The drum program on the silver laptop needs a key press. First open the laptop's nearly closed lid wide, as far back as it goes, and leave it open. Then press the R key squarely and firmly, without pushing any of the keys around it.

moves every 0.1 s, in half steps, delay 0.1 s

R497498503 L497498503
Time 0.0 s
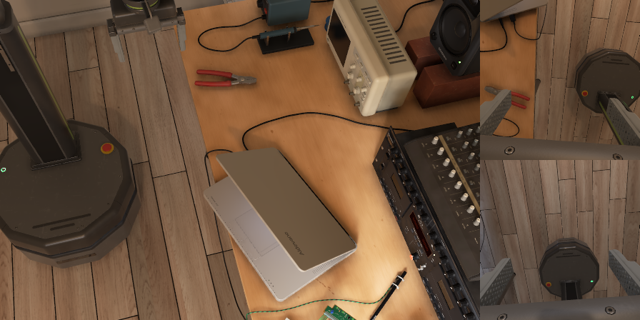C560 R389686322500600500403500477110e346657376 L463694421500600500403500477110e488632490

R497502503 L497500503
R497508503e500506497 L498508501e499514498
R497518503e502516496 L498518501e500522497
R497526503e502524496 L497526503e500532497
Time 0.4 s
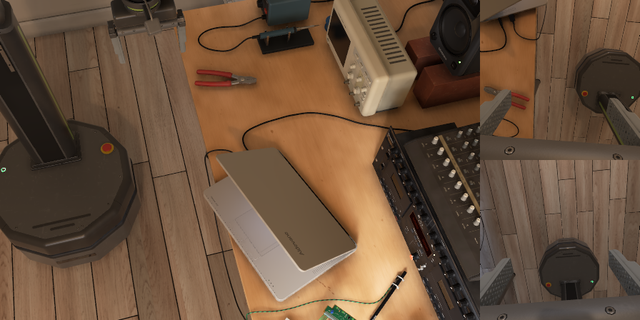C560 R389689322500600500403500477110e346659376 L463696421500600500403500477110e488635490

R497534503e500532497 L497534503e499542498
R497542503e500538497 L498542501e497554500
R497550503e499540498 L498550501e493566501
R497548503e500540497 L497546503e493562501
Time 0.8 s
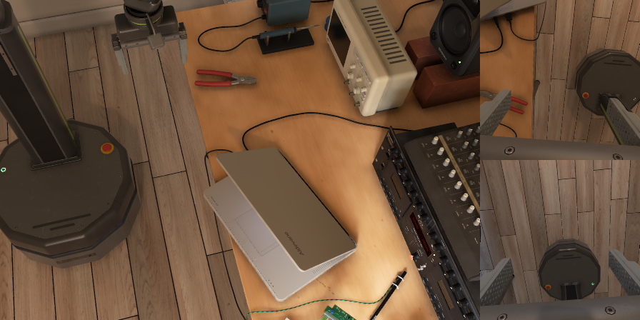C560 R389699322500600500403500477110e346668377 L464706421500600500403500477110e487646490

R497540503e500536497 L497540503e497548500
R496536501e502534496 L497536503e499542498
R496538501e500534497 L497538503e499546498
R497536503e502534496 L497536503e500542497
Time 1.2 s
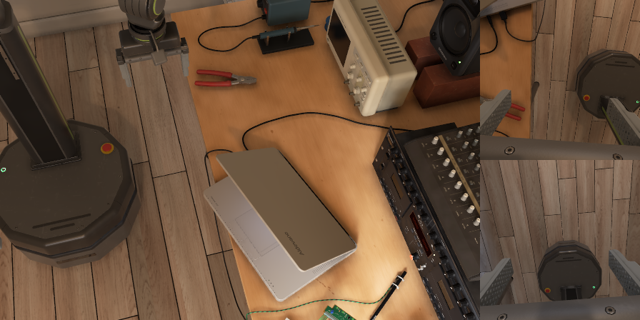C560 R389709322500600500403500477110e346678377 L463717421500600500403500477110e487656490

R497536503e502536496 L498536501e500542497
R498538501e500536497 L498538501e499548498
R498538501e500534497 L497538503e499546498
R497536503e502534496 L497534503e500540497
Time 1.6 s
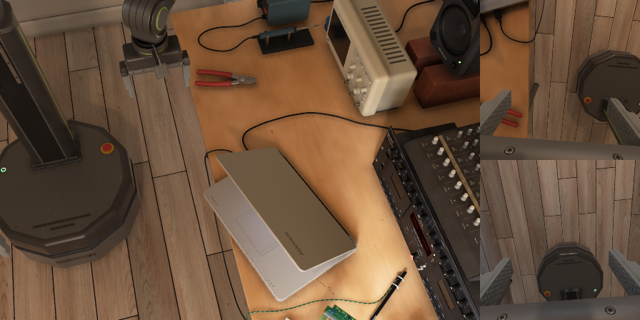C560 R389717322500600500403500477110e346686377 L463724421500600500403500477110e487665490

R497536503e500536497 L497536503e499544498
R497536503e500536497 L498536501e499542498
R497538503e500536497 L498538501e499544498
R497538503e500536497 L498538501e499546498
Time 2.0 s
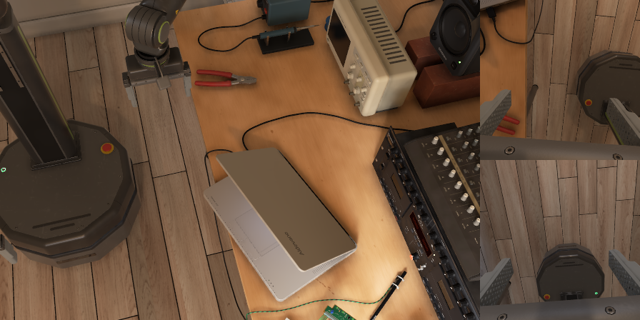C560 R389727322500600500403500477110e346695377 L463734421500600500403500477110e487674490

R497538503e500536497 L497538503e499544498
R497536500e502534496 L497536503e500540497
R497538500e502536496 L498536501e500542497
R497540503e500536497 L498538501e499546498
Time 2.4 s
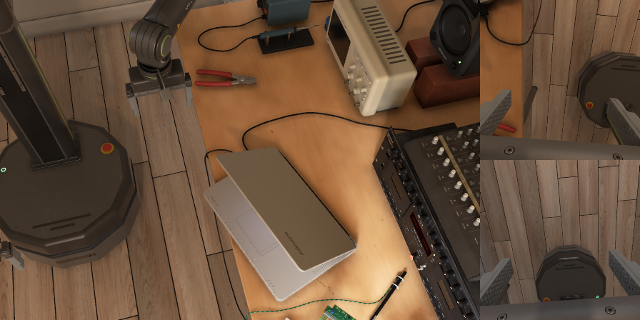C560 R389736322500600500403500477110e346704377 L463743421500600500403500477110e487682490

R497538503e500536497 L498538501e497546500
R497536503e500534497 L497536503e499542498
R497534503e502534496 L497534503e502538499
R497528503e502532496 L498528501e506524495
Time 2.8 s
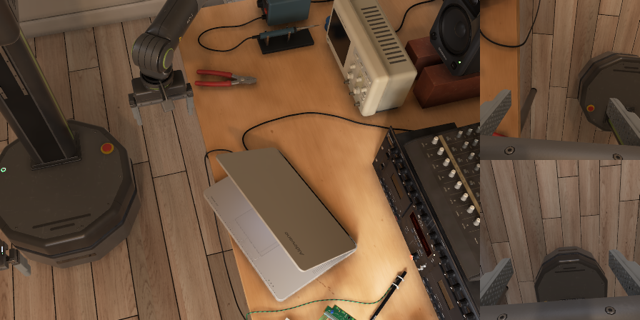C560 R389744322500600500403500477110e346713377 L463752421500600500403500477110e487691490

R498518501e502524493 L498518501e508514493
R498508501 L497508503e503510497
hold
hold
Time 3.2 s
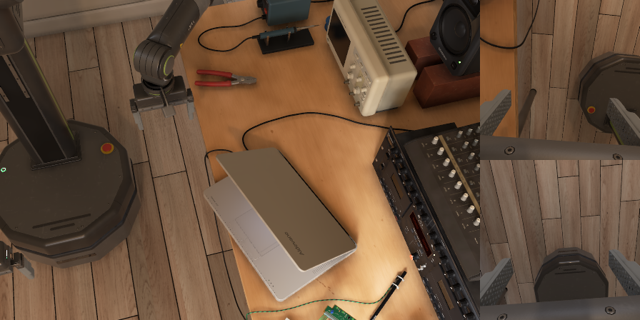C560 R389746322500600500403500477110e346717376 L463753421500600500403500477110e489692489

L520478480503510495500
L541458456506520492500
R497502500 L555448439505526490500
L566444432502530490500
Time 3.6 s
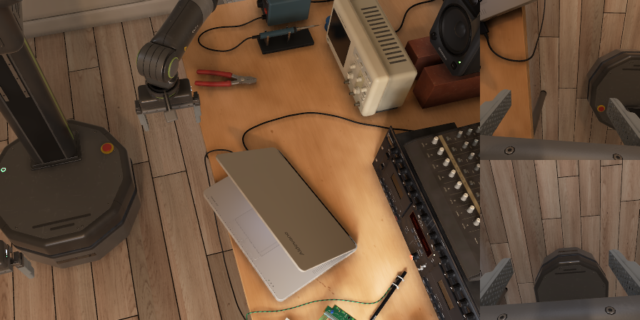C560 R389746322500600500403500477110e346717376 L473744410506600503400506493110e490695481

L575446427501532492500
L582450426496532493500
L590458427492534494500
L596468430490536495500
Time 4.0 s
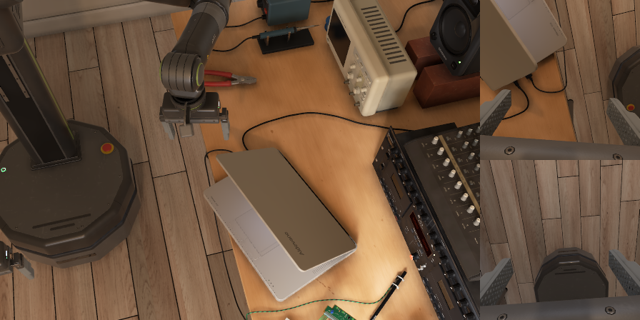C560 R389746322500600500403500477110e346717376 L490735396510600499402510515110e492697467

L602482435489538494500
L608494441486538491500
L613506450485540489500
L618516462484544488500
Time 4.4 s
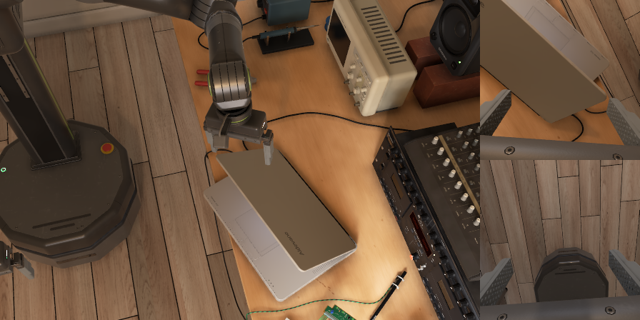C560 R389746322500600500403500477110e346717376 L518734381512598485413518546110e492698459

R497498503 L618530474484546482500
L615542483484546479500
L608554491485546476500
L599560499484546472500
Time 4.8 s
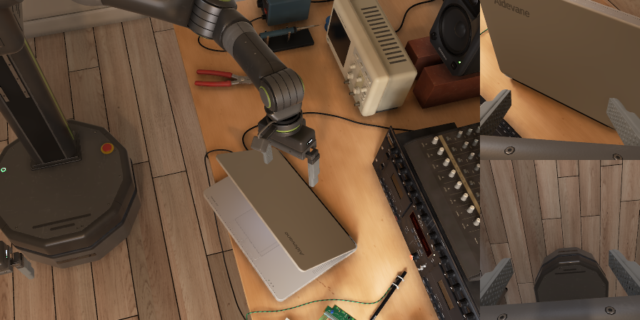C560 R389746322500600500403500477110e346717376 L542744377517593468438535570110e491700455

L588564503482544468500
L576564505480542467500
L559560504478534469500
L544552502478526469500
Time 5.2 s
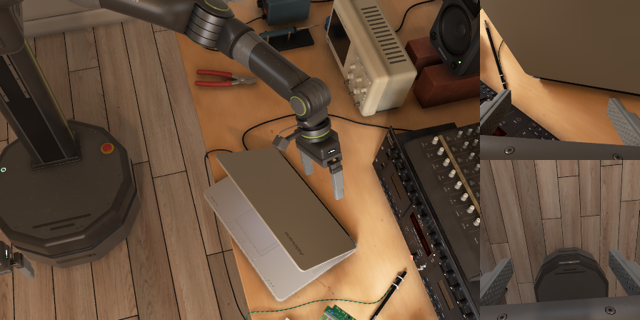C560 R389746322500600500403500477110e346717376 L558758377525582449471557577110e489705454

L531540499478518471500
L521528500479510479500
L510514502487504488500
hold
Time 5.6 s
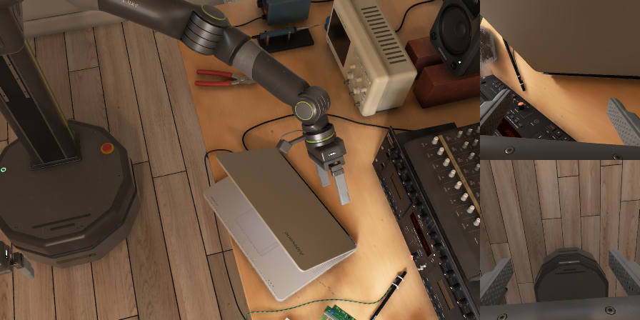C560 R389746322500600500403500477110e346717376 L562763376530572437484569571110e487709454

hold
hold
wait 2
L494494505
hold
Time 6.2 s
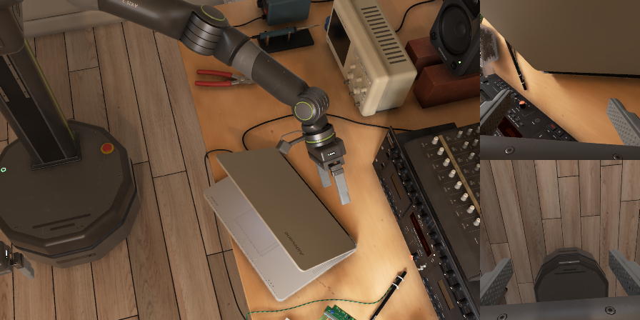C560 R389746322500600500403500477110e346717376 L562763376531572437484569571110e487710454

L494494502
hold
hold
hold
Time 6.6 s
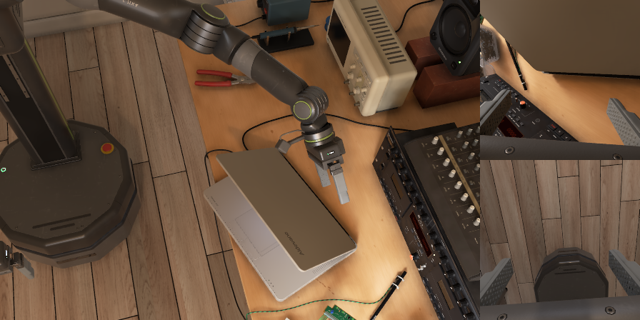C560 R389746322500600500403500477110e346717376 L562763376531572437484569571110e487710455

L494516502502500499500
L493534501
L488536495
L482526492
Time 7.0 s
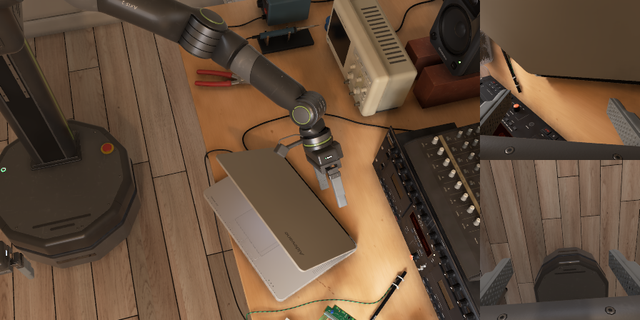C560 R389746322500600500403500477110e346717376 L561769376531572438485568571110e486712452

L471512488
L464502483
L466496485
L459496480
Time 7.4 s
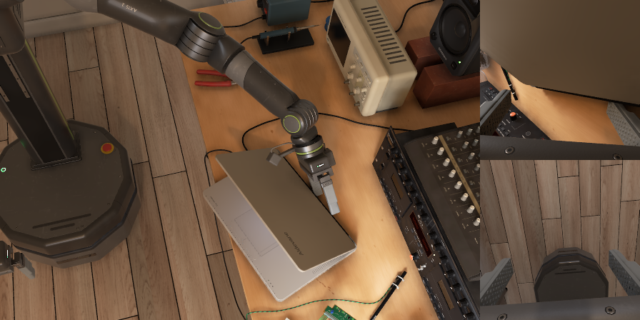C560 R390746323500600500403500476110e346717376 L557771374533572439486568572110e484715455

L452496473
L451496468
L459494472
L473492481
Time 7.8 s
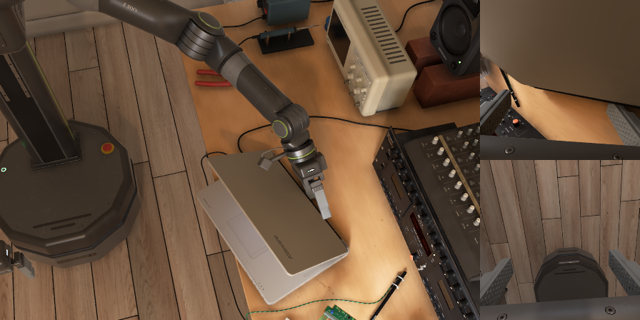C560 R388746322500600500403500477110e346717376 L552772371533572440488567573110e483717456

L493482495
L509470513495498507460
L505462554501500489460
L485466590508502472460
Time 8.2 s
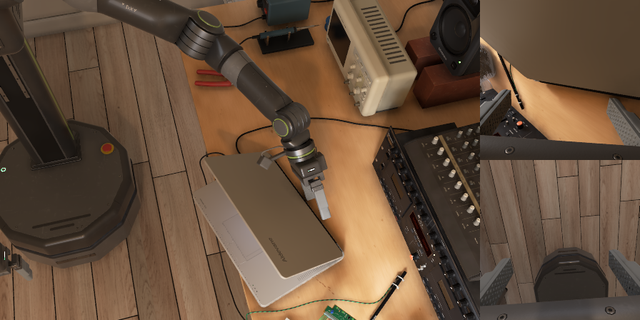C560 R388746322500600500403500477110e345717376 L552766377537571440492567574110e485714462

L468470610513504470500
L456474615520506472500
L443482611525506473462
L430486603526508475500
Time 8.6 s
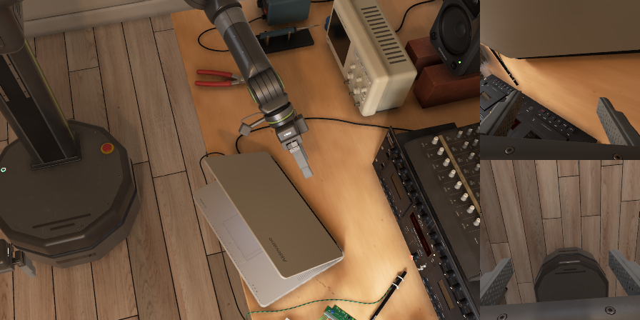C560 R389746323500600500403500477110e346717376 L541762402550570449508554583065e486699490

L418490592524512476500
L410492583520516477500
L399492567513522478500
L388492544503528479500
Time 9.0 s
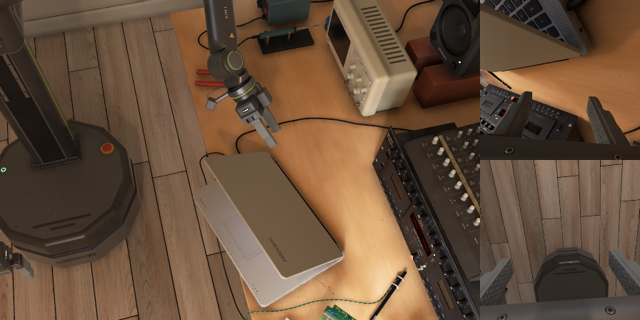C560 R389746322500600500403500477110e346717376 L523761416554568451526541587062e486680502

L386494515492532478500
L392496482483532478500
L415496463482526479500
L438498456486520483500
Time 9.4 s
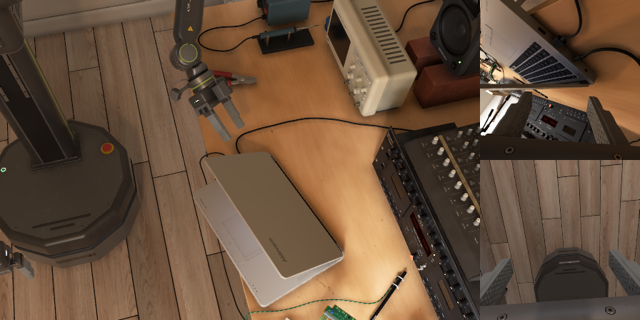C560 R389746323500600500403500477110e346717376 L501760414552554434551543575062e474695515

L463500466491512489500
hold
hold
hold
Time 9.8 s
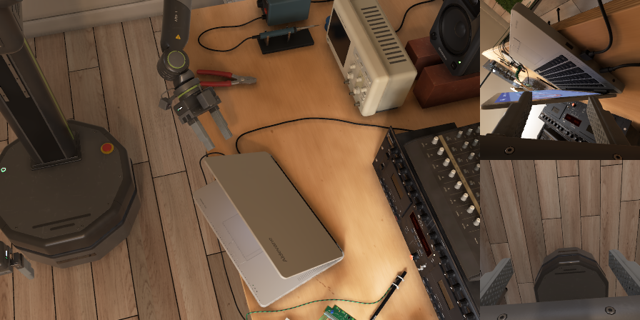C560 R389746322500600500403500477110e346717376 L496760409551549429557543570062e469704516

hold
L498498501
L502504493
L513518470502500499500
L525530449502500496500
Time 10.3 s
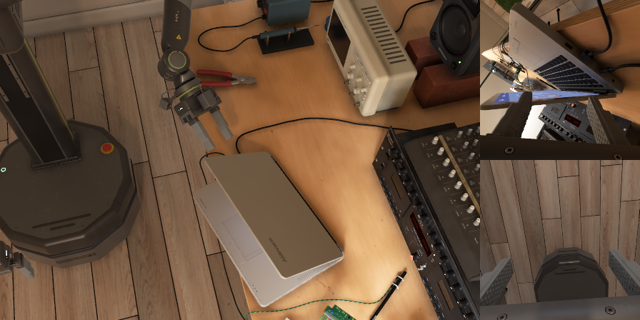C560 R389746322500600500403500477110e346717376 L497761408551549429557543570062e468709514

L534532447
L537530460
L537526473
L532522482500500500507
